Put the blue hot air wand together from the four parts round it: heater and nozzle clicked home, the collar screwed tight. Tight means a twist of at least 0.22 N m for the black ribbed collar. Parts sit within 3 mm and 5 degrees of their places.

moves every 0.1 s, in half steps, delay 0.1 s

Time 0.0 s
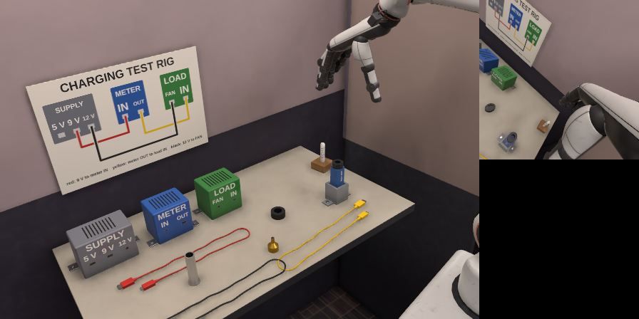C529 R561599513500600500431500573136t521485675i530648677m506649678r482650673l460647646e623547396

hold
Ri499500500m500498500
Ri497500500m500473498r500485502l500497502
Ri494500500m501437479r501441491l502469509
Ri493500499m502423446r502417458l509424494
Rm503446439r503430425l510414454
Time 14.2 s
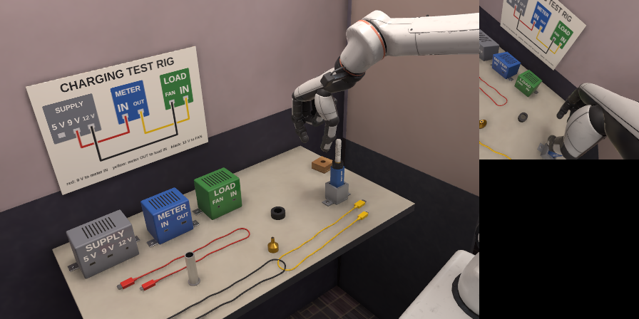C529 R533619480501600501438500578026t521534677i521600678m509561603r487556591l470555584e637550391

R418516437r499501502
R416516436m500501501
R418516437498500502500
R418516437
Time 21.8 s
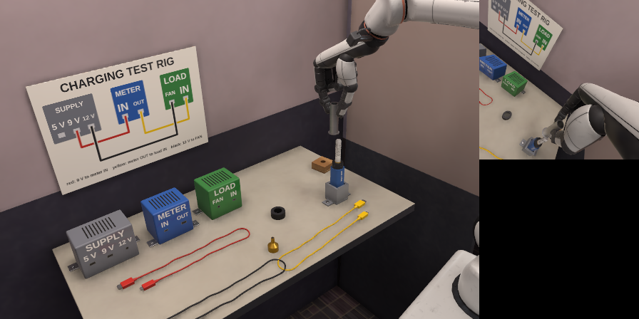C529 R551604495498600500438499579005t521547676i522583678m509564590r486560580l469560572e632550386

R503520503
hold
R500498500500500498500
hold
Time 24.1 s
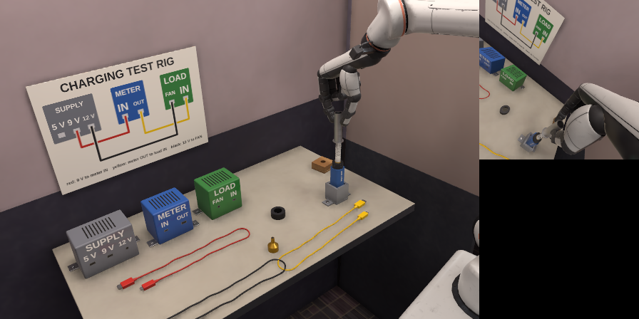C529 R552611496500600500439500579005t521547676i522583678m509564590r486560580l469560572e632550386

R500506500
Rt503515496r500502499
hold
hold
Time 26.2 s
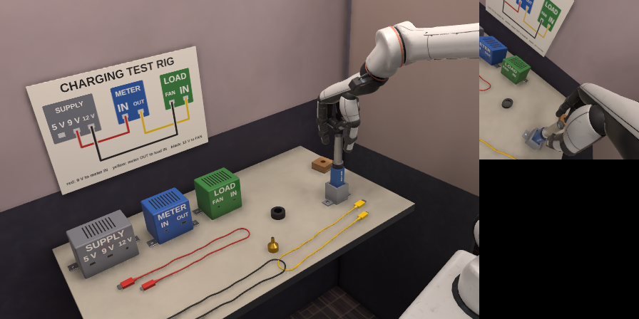C529 R553627496500600500439500579074t521511680i527626682m506588663r486558584l469558575e632550386

Ri507522496m503558515l500498505
Rt500491498m504525501r500500503l500500502
Ri502502499r500500503l501500502
Rr500500503
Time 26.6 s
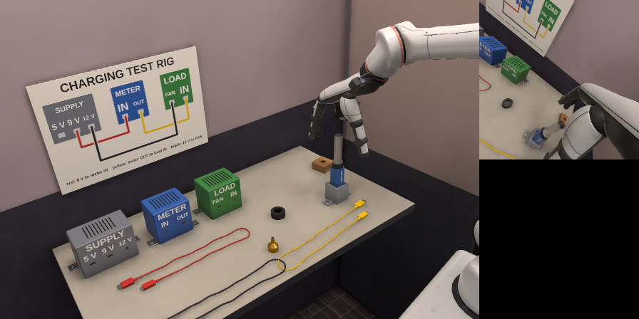C529 R553627496500600500439500579136t521485675i533646678m509647678r486558589l469556581e632550386

R502498500t500501501i501500500m500499500r500499504l501499504
R502490500500494500500t500507501i500497499m500493499
R500478500500486500500t500512501i500493499m500489499
R500460500500482500500t500515501i500492499m500488500
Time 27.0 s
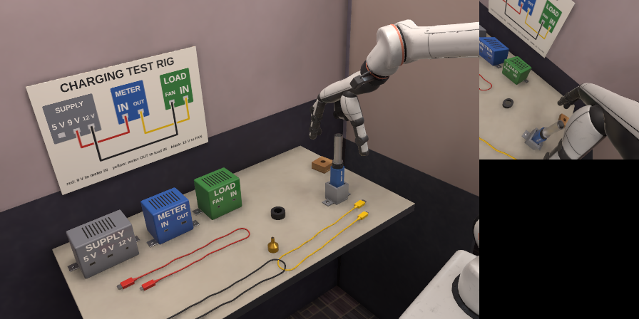C529 R553626496500600500436500577132t522489676i533640679m509644678r486557594l470555585e632550386

R498450500500482500500t500513500i500491499m500487500
R479452491500482500500t500512500i500489500m500487500
R456468484498482500500t500512500i500488500m500488500
R441496479498482500500t500512500i500487500m500488500
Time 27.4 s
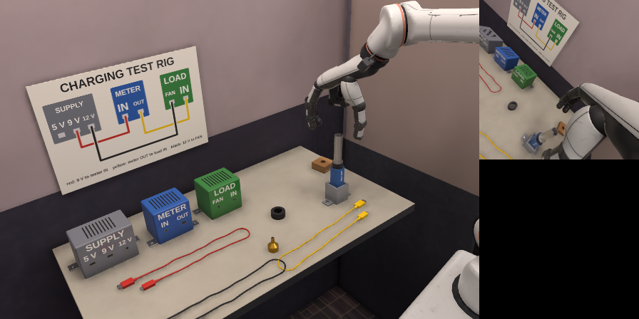C529 R549616495500600501426500567099t522506677i533627678m509627678r486557594l470555585e631550387

R435524477500482502500t500511500i500488500m500488500
R438542476500482502500t500510500i500488500m500488500
R438548476500482502500t500510500i500490500m500489500
R440550476500482502500t500508500i500495500m500495500
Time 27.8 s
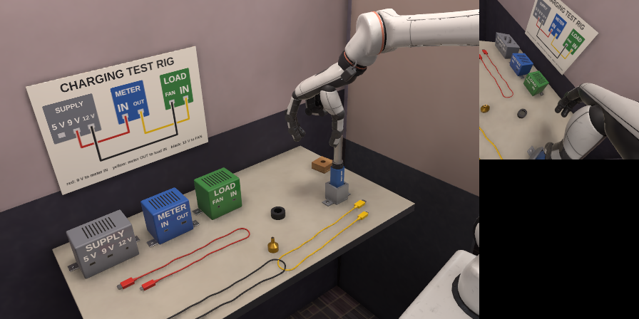C529 R534623489501600500416501555067t521522677i533609678m509610678r486557594l470555585e628548395

R442552477499482504500t500502500i500497500m500496500
R443554479499482504500t500502500
R447556480500482502500i500498500m500498500r500500499l500500499
R451560481500482502500t499500500r500501500
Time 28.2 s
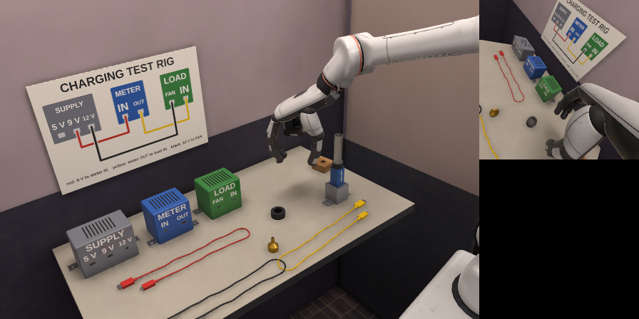C529 R521634485501600500410501543059t521526677i533606678m509606678r486557594l470555585e623547403

R457562482499482504500t500501500
R464566486499484504500r500500501
R472570488499484504500
R479564491500482502500
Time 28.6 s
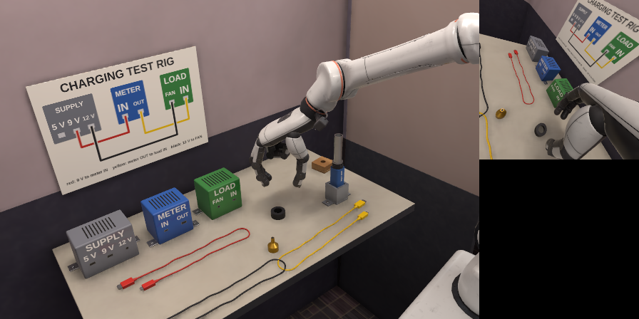C529 R514647482501600500405501532058t521527677i533606678m509606678r486557594l470555584e617547408

R489556495500484502500
R497542497500488502500
R500528498499492504500
R502514500
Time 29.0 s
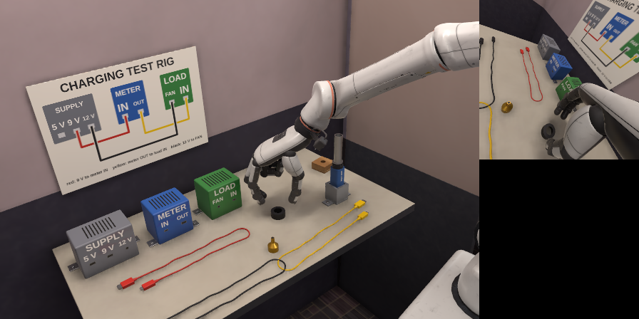C529 R511657481501600500402501521058t521527677i533606678m509606678r486557594l470555584e611547414

R502506500
R502500500502500500500
hold
R502498498
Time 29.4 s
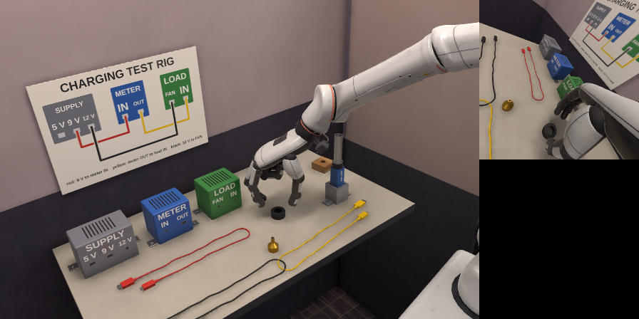C529 R511659481500600500402500520058t521527677i533606678m509606678r486557594l470555584e610547415

hold
hold
R502508498t500502500i500499500m500499500
R504520499t500505500i500495500m500496500
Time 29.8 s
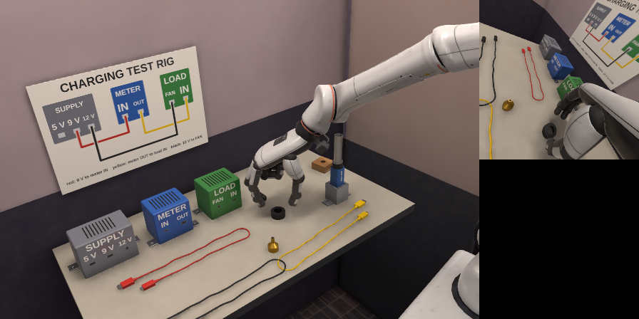C529 R511660480500600500402500520057t521527677i533605678m509606678r486557594l470555584e610547415

R504530499m500496500
R502530500t500505500i500495500m500496500
R502526498t500504500i500495500m500496500
R502518500t500504500i500495500m500496500
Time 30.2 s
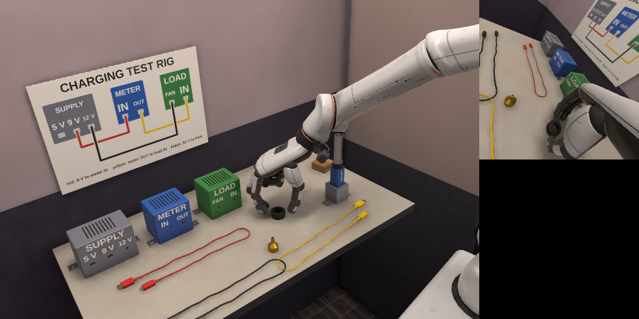C529 R511665480500600500402500520047t521532677i533600678m509601678r486557594l470555584e609548417

Rt500504500i500495500m500496500
Rt500504500i500495500m500496500
R502498498t500505500i500495500m500496500
Rt500505500i500495500m500496500
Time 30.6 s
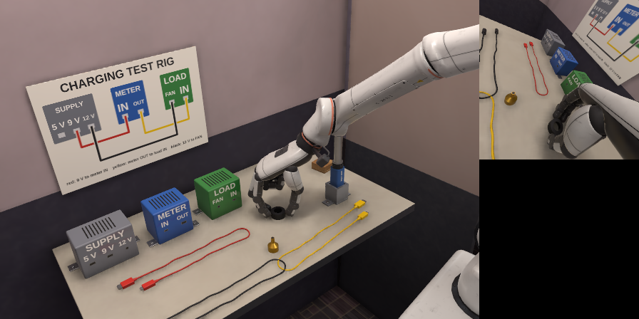C529 R511667480500600500402500520035t522538677i533593678m509595678r486557594l470555584e608548418

Rt500501500i501500500m500496500
Rt500499500m500496501
Rm500495500
Rt500509498i499495499m500498499r500500499
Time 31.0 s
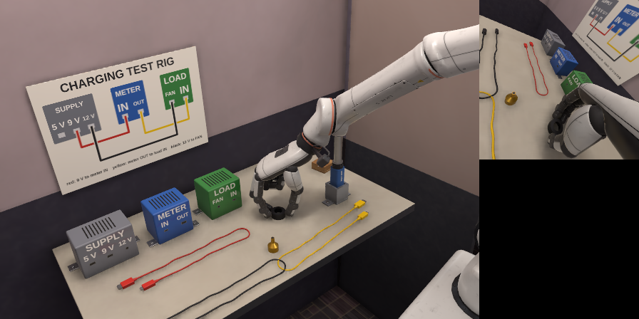C529 R511667480500600500402500520034t521537677i534593678m509591678r486557594l470555584e608548418

Rt501516497i499492499m500497498r500500496l501501496
Rt500512497i499495499m500499498
Rt501511497i499495498m500496498r500500496l501501496
R500500500t501512497i499493498m500495498r500500496l501501496
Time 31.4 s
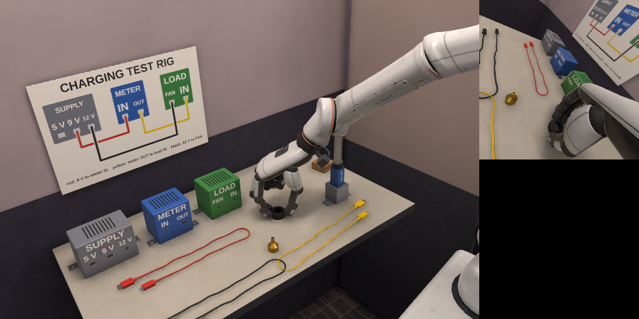C529 R511667480500600500402500520031t521540676i534591678m509593678r486557590l470556581e608548418

Rt502513497m500494498r500500496
Ri499492498r500501496l500501497
R502496500t502514497r499501496l500501497
R502480500500496500500m499494498r499501496l500501497
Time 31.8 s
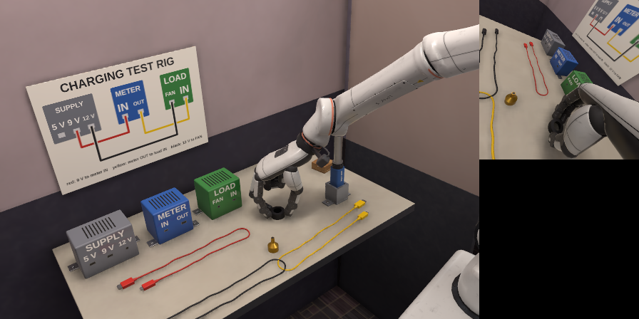C529 R511667480500600500402500520030t521540676i534591678m509592678r486557585l470557577e608548418

R502460500500492500500t502515497m499493498r499501496l500501497
R504434499502484502500t502516496i498491497
R508414500503474505500m500492497r500502498l500501498
R516400503505468505500t502518495i498490497r500502498
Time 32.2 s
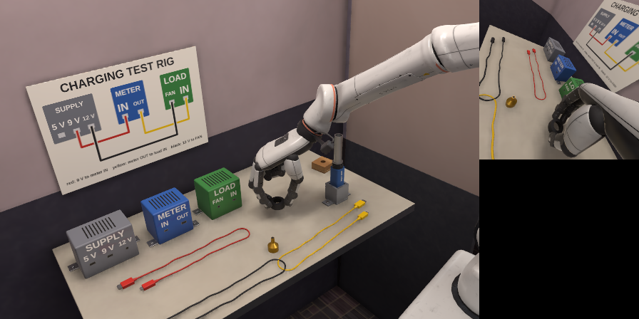C529 R512654480498600502400497508030t521541677i534591678m508592678r486559581l469559573e612547414

R525392510503466505500
R534390512503466505500r500502499
R544394516501466504500
R555406518501466504500
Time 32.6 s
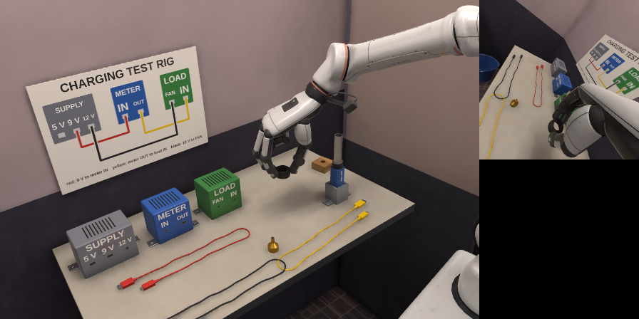C529 R517634482492600505401493485029t521541676i534591678m509592678r486561580l469559572e616547411

R566414525499466504500
R581424530499464504500
R591436535499464504500
R596448536499466504500
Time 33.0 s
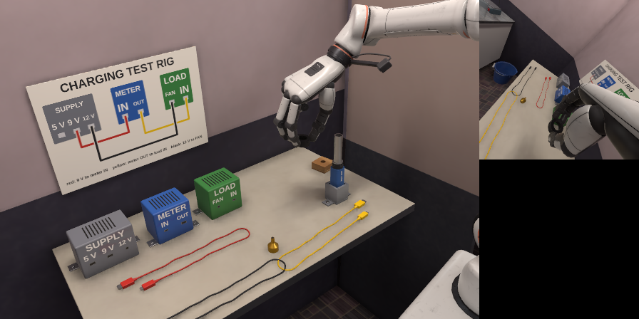C529 R535614489485599505411488457029t521541676i534591678m509592678r486561580l469559572e616547412

R595460535497466503500
R585488531497466503500
R568520525496468501500
R538536515496476499500
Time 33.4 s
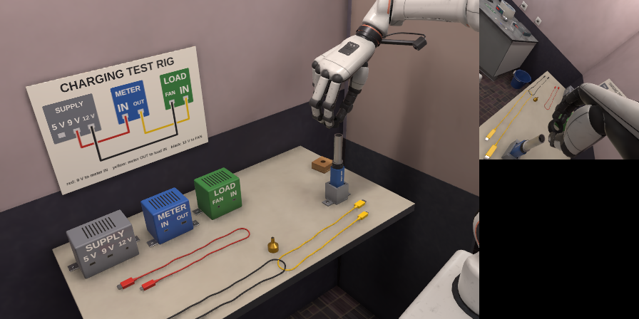C529 R552611495478598501424484436029t521541676i534591678m509592678r486561580l469559572e615548420

R513534507497486497500
R502520500498492498500
hold
hold
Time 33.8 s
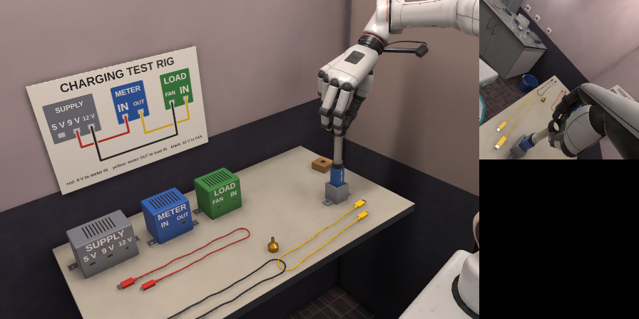C529 R554616496478598499429483431029t521541676i534591678m509592678r486561580l469559572e614548424

R502500498498500498500
hold
hold
hold
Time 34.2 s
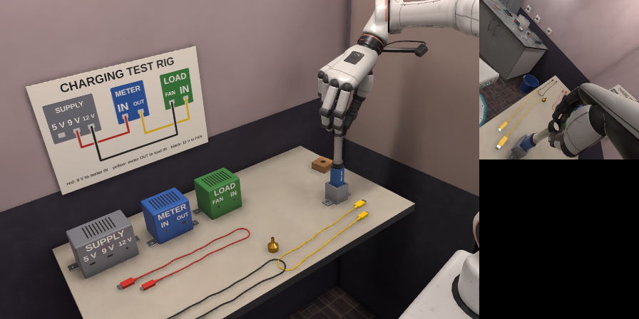C529 R554616496479598498429484431029t521541676i534591678m509592678r486561580l469559572e614548424

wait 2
R500502500
R502508500498500498500
R502510502
R500510502498500498500
R500510502498500498500
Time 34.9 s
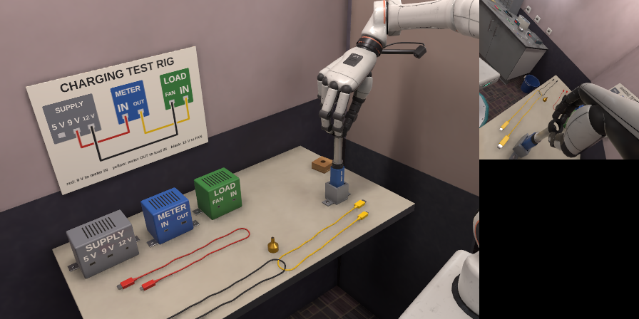C529 R554618496481598497429484431029t521541676i534591678m509592678r486561580l469559572e614549425

R502510500498500498500
R502510500
R500508500
R498504500
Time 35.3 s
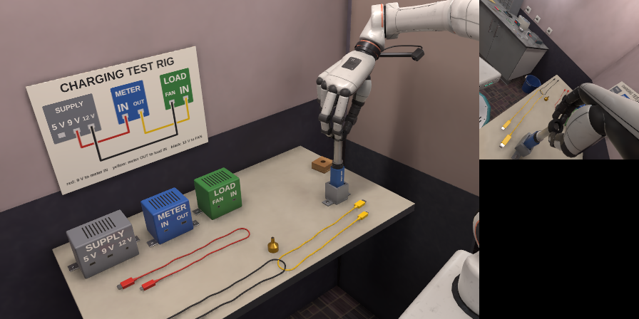C529 R554621497482598496429484432029t521541676i534591678m509592678r486561580l469559572e613549427

R495502497500500498500
R493502496502500490500
R494502499504500482500
R496504499505500477500
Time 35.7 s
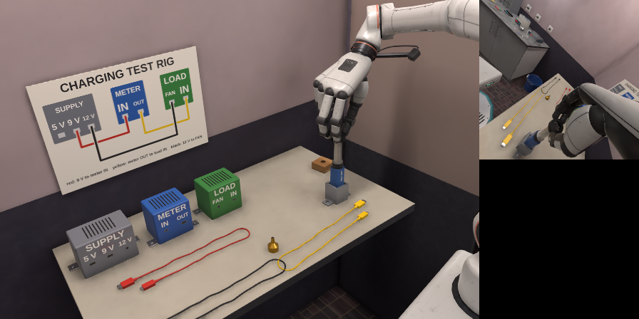C529 R553621496487599497428489432029t521541676i534591678m509592678r486561580l469559572e613549427

R496504499507500479500
R498502498505500487500
R500498498
hold
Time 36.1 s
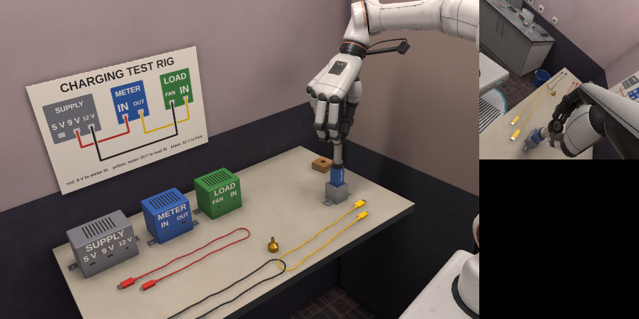C529 R553623496500600500427501431029t521541676i534591678m509592678r486561580l469559572e611549427

R500498500500500502500
R502502498m500491496
R502516498
R502530498
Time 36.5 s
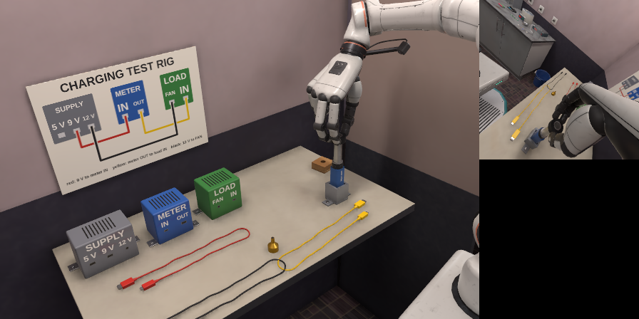C529 R553623496500600500427500431029t521541676i534591678m509592677r486561580l469559572e611549427

R500542498
R500546498
R500546498
R502542498
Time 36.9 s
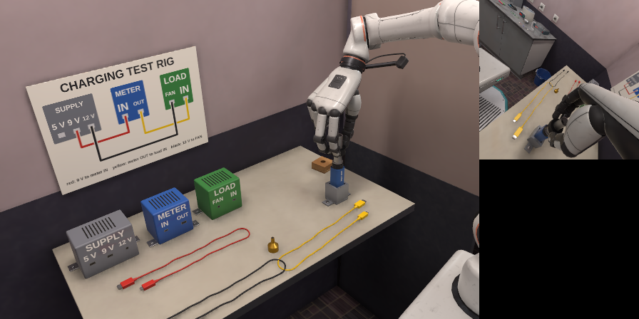C529 R553632496500600500427500431029t521541676i534591678m509592677r486561580l469559572e611550428

R503534497
R502522498500504500500
R500508498500526500500
R500508498500552500500
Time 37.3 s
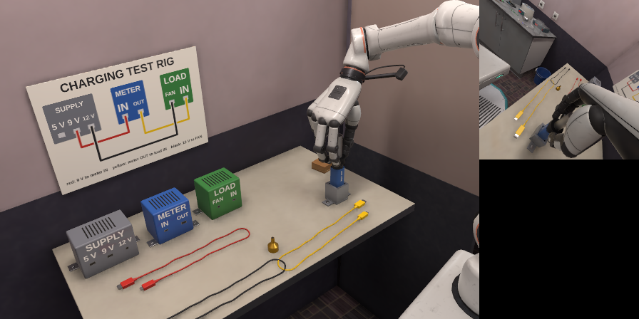C529 R553638496500600499425500434029t521540677i534590677m509591676r486561580l469559572e610550429

R501506496502574500500t502520495m500493498
R500506498502586500500
R500504498504586501500
R502500498504580501500
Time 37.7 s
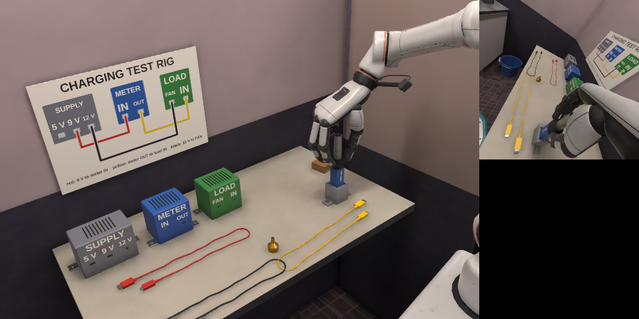C529 R553639496501600498401500483029t520540676i534590677m509591677r486561580l469559572e616547416

R502500498504576501500
R500500498504570501500
R500500498504562501500t504520495m499491497
R500500498504556501500
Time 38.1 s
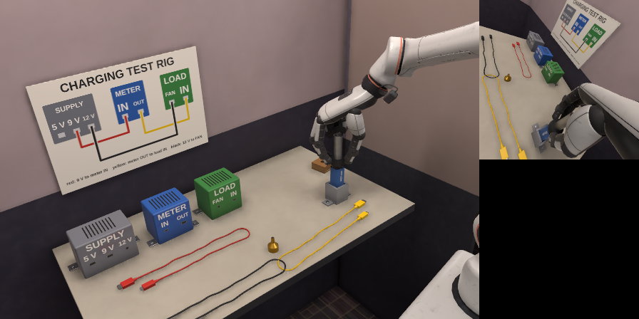C529 R553639496500600498407501537029t520540676i534590677m509592677r486561580l469559572e622547399

R500500500504550501500
R498500500504544499500
R498500500502540498500
R500500500502540500500
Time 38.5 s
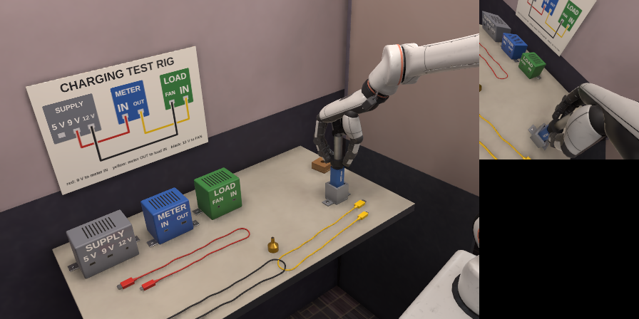C529 R553639495500600499429501571029t521540676i534590677m508591677r486561580l469559572e629549389

R500500500502536500500
R498500500502536498500
R498500500500536498500
R500500500500538500500
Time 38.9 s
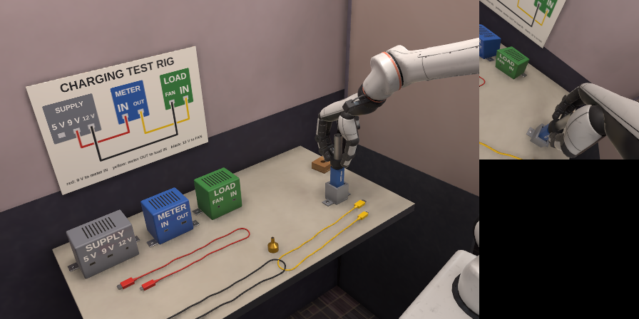C529 R552639495500600499451500587029t520540676i533590677m508592677r486561580l469559572e632550388

R500500502500540500500
R498500502500546498500
R498500502500552498500
R500500502502562498500
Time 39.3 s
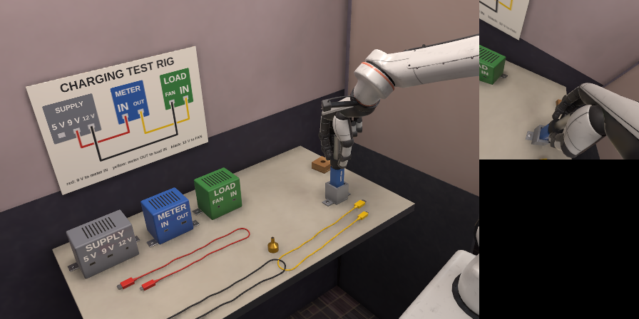C529 R552639495499600499478501598029t520541676i533590677m508592677r486561580l469559572e633549391

R500500502500578498500
R497500503500590498500
R497500503498598498500
R499500504498604498500t505520495
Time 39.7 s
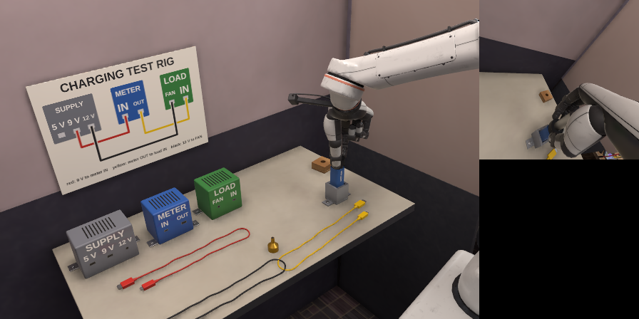C529 R552639496498600501539500592029t520541676i533590677m508592677r486561580l469559572e627547401

R499500504498604498500
R499502504497606497500
R502502502497606497500
R502502502496606499500
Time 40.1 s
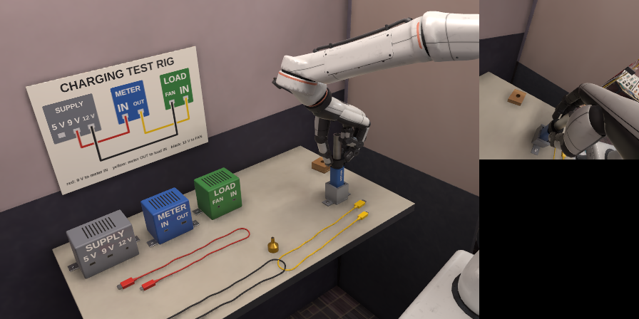C529 R552639496499600501593501537029t521541677i533590678m508592677r486561580l469559572e606548416

R502502502496604499500
R502502502496606499500
R502502500498604502500
R502502500498604502500
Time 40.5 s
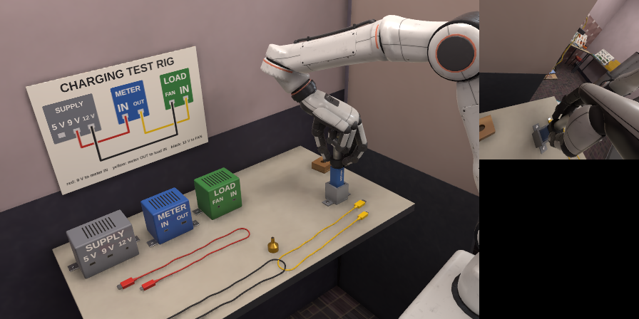C529 R553639496500600501587500451029t521541677i534590678m508592677r486561580l469559572e592555435

R504500501498602502500
R504500501499602504500
R504500499499596504500
R502500498499586504500
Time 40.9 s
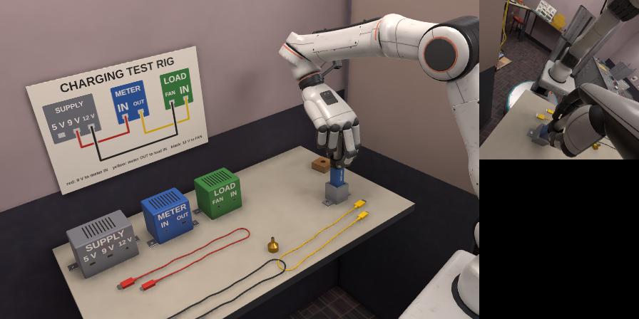C529 R553639496501600501538500408029t521541677i534590678m508592677r486561580l469559572e593558441

R502500498499568504500
R502500498499548504500
R502500500501524504500
hold
